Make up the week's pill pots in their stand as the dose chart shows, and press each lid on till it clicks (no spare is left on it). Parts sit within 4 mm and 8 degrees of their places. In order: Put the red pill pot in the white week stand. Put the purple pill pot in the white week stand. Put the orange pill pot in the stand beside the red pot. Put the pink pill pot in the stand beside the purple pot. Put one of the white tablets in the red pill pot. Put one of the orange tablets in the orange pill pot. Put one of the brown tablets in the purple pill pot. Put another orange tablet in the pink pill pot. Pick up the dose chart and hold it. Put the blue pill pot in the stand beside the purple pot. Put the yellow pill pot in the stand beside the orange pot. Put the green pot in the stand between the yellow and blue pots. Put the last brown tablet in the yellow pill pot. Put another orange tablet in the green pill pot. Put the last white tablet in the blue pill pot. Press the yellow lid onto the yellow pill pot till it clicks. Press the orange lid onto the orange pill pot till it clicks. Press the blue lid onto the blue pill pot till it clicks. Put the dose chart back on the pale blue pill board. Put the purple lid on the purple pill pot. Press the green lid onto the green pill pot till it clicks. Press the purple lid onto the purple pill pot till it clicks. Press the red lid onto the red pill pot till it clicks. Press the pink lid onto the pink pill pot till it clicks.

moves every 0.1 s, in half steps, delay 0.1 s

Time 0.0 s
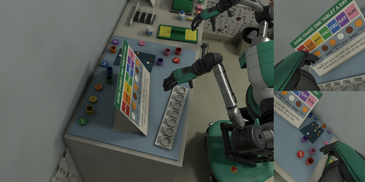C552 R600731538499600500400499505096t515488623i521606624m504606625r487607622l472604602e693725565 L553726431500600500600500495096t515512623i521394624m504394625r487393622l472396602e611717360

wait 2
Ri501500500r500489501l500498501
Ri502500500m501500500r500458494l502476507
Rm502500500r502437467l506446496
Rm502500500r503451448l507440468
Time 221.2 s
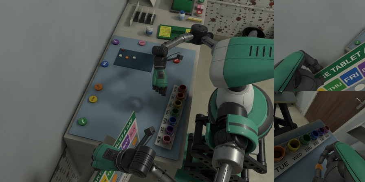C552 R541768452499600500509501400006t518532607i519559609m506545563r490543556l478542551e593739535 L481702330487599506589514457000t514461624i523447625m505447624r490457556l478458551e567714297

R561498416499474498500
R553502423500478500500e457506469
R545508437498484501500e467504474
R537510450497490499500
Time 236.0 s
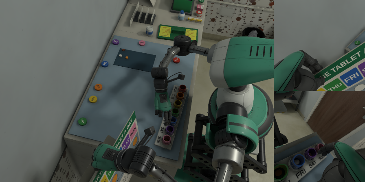C552 R538767419502600500514500401077t515503625i524592626m506596625r490540566l478539560e568741514 L481702330487599506589514457000t514461624i523447625m505447624r490457556l478458551e567714297

R431502527499538498500i500496500m500488500
R435502526501538497500t500505500i500496500m500495500
R439502524501538497500i500496500m500495500
R441502524499538498500i500496500
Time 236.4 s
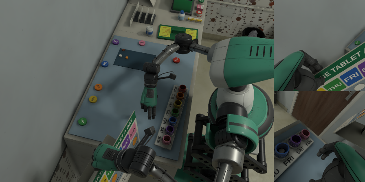C552 R526768424504600499489500401061t515510625i524586626m506585625r490540566l478539560e569740516 L481702330487599506589514457000t514461624i523447625m505447624r490457556l478458551e567714297

R442502523500538500500t500504500i500499500m500497500l501500499
R444502522500538500500t500501500i500499500l501500500
R446502522499538498500
R448504521499538498500e498490501
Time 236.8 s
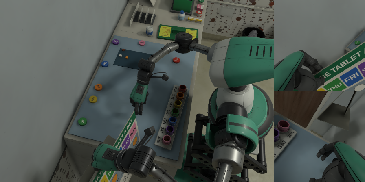C552 R512769430506600497459500409055t515513624i524582626m506582625r490540566l479539560e570739516 L481702330487599506589514457000t514461624i523447625m505447624r490457556l478458551e567714297

R448502521499538498500e497488499
R448500521497538499500e497490497
R450502520497536499500
R450504520499536498500
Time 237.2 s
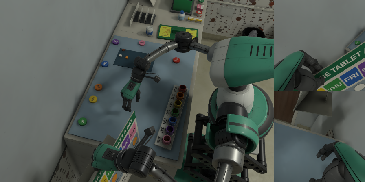C552 R502769434507600495438500422055t515512624i524582626m506582625r490540566l479539560e569737516 L481702330487599506589514457000t514461624i523447625m505447624r490457556l478458551e567714297

R448502521499538498500
R448502521498538501500
R448502521498538501500
R448502521498538501500
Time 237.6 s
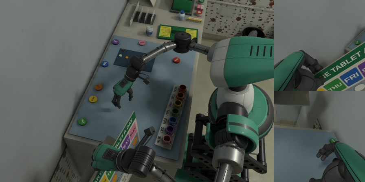C552 R491770438506599492419500441055t515512624i524582626m506582625r490540566l479539560e567736514 L481702330487599506589514457000t514461624i523447625m505447624r490457556l478458551e567714297

R446502522497538499500
R444502522497538499500
R442502523498538501500e484488478
R442502523498538501500e481486477
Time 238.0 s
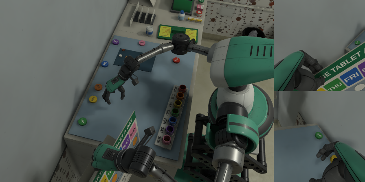C552 R477771443505599487405501469055t515512624i524582626m506582625r490540566l479539560e565736510 L481702330487599506589514457000t514461624i523447625m505447624r490457556l478458551e567714297

R441502526498538501500
R437504525498538501500
R431502527498538501500
R427506529498536501500
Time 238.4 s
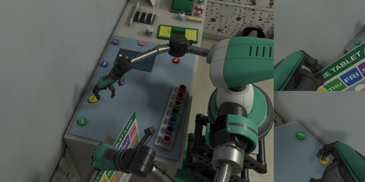C552 R464772448501599485400501497055t515512624i524582626m506582625r490540566l479539560e560734504 L481702330487599506589514457000t514461624i523447625m505447624r490457556l478458551e567714297

R427512529499534503500
R438522523499528503500
R453526517499522503500
R474518511
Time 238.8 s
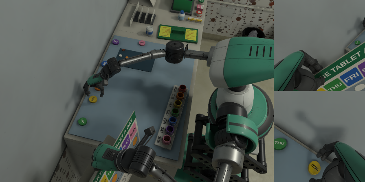C552 R451774453498599483401501517055t515512624i524582626m506582625r490540566l479539560e555733491 L481702330487599506589514457000t514461624i523447625m505447624r490457556l478458551e567714297

R493506505501504502500
hold
hold
R497522503
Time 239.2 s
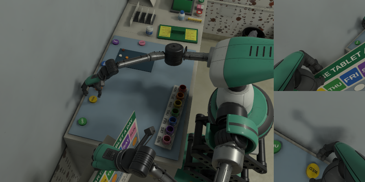C552 R448777455496599483403500523055t515512624i524582626m506582625r490540566l479539560e554733487 L481702330487599506589514457000t514461624i523447625m505447624r490457556l478458551e567714297

R496544506
R498550505
R499538503t500502500i500498500m500497500
R500522500t500508500i500492500m500492500
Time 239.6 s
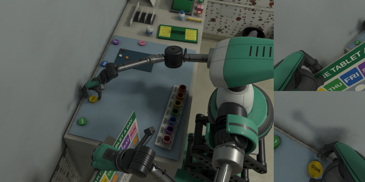C552 R447785456497599483403500522055t515512624i524582626m506582625r490540566l479539560e554736486 L481702330487599506589514457000t514461624i523447625m505447624r490457556l478458551e567714297

R502510499t500501500i500499500m500499500
Rt500506499i500497499m500497499r500500499l500500499
Rt500503500i500495500m500495500r500500501l500499500
Rt500504500i500495500m500496500r500500501
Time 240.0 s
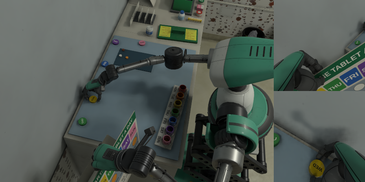C552 R447787456496599483403500522046t515517624i524578625m506577625r490540566l479539560e554737485 L481702330487599506589514457000t514461624i523447625m505447624r490457556l478458551e567714297

R500500500t500503500i500495500m500496500
Ri500499500m500499500r500500499l500501500
Rt500509499i499497499m500496499r500500497l500501498
Rt501514497i499494498m500494498l501500497
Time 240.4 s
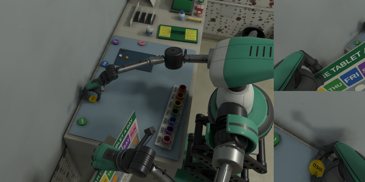C552 R447787456496599484403500522040t515519624i524574626m506575625r490540566l479539560e554737485 L481702330487599506589514457000t514461624i523447625m505447624r490457556l478458551e567714297

Rr500500497l501500497
Rt501513498i499492499m500492499r500500497l501500497
Rt500508499i500494500m500495500r500500497
R502496499t501510498i499493499m500493499r500500497l500500498
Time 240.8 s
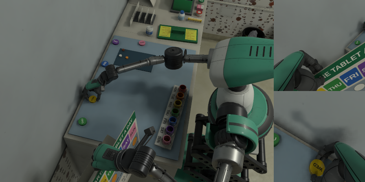C552 R447787456496599484403500522038t515522624i524574625m506574625r490540562l479539556e554737485 L481702330487599506589514457000t514461624i523447625m505447624r490457556l478458551e567714297

R502476499500498500500t501513498i499493499r500500497l500500498e499484504
R504452501500494500500t501511498i499494499l500500498e500474513
R517430500502484499500t501510498i500495499m500496499r500501498l500501498e506472534
R535426498504472499500t501509498e513476553
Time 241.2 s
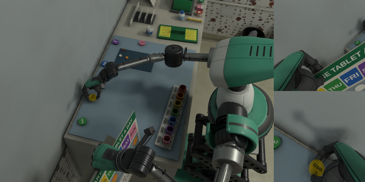C552 R447782455496599484402500520038t515521624i524573625m506573625r491540559l479539553e554735486 L481702330487599506589514457000t514461624i523447625m505447624r490457556l478458551e567714297

R554442495504464499500r500501498l500501499
R568464494502462499500t501511498m500495498r499501499l500501499
R576484493502462499500t501513497i499494499m500494498r499501499
R574492492504460501500t501514497i499493499r499501499l500501499
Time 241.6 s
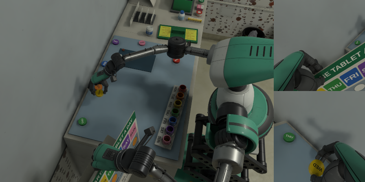C552 R457771454500599486400500498038t516521624i524573625m506573625r490541557l478541552e558732499 L481702330487599506589514457000t514461624i523447625m505447624r490457556l478458551e567714297

R567494492504460501500r500502499
R566496493504460499500
R564496494502460499500
R561496493502462499500
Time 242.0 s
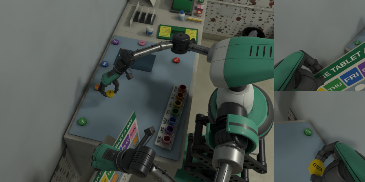C552 R472770453503599490405499470037t516521624i524573625m506573625r490543556l478542551e564735510 L481702330487599506589514457000t514461624i523447625m505447624r490457556l478458551e567714297

R559496493503462501500e524500530
R557496494503460501500
R556494495503460501500
R556496495503460501500
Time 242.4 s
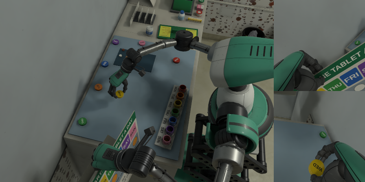C552 R486769451504600494419499442037t516521624i524573625m506573625r490543556l478542551e570736517 L481702330487599506589514457000t514461624i523447625m505447624r490457556l478458551e567714297

R556496495503462501500
R556496495503462501500
R556496495503462501500
R556494495501462502500
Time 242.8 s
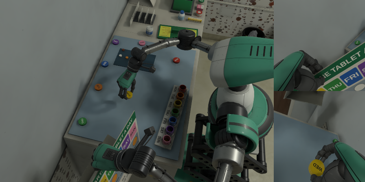C552 R496768450503600497435500424037t516521624i524573625m506573625r490543556l478542551e574737521 L481702330487599506589514457000t514461624i523447625m505447624r490457556l478458551e567714297

R556496495501462502500
R554496495501462504500
R554496495501460504500
R556496495501462502500e510498511
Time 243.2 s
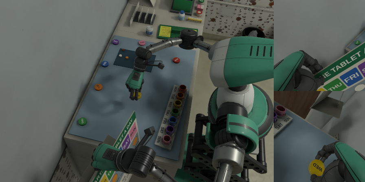C552 R508767449501600499462500408037t516521624i524573625m506573625r490543556l478542551e577739524 L481702330487599506589514457000t514461624i523447625m505447624r490457556l478458551e567714297

R556496495501462502500
R556496495501462502500
R557496494501462502500
R557496494501462504500
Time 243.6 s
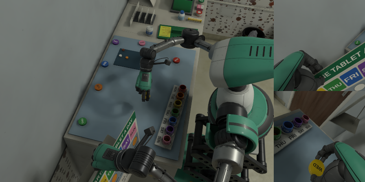C552 R520767448499600500489500401037t516521624i524573625m506573625r490543556l478542551e580739526 L481702330487599506589514457000t514461624i523447625m505447624r490457556l478458551e567714297

R560494495499462504500
R562496494499462503500
R564496494499462503500
R566496495499462503500e512498509
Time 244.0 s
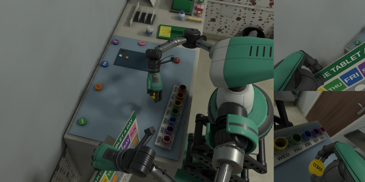C552 R533766446495600499517500401037t516521624i524573625m506573625r490543556l478542551e582740528 L481702330487599506589514457000t514461624i523447625m505447624r490457556l478458551e567714297

R573496495499462503500
R576498493499462503500
R578502493499462503500
R578504493498466501500
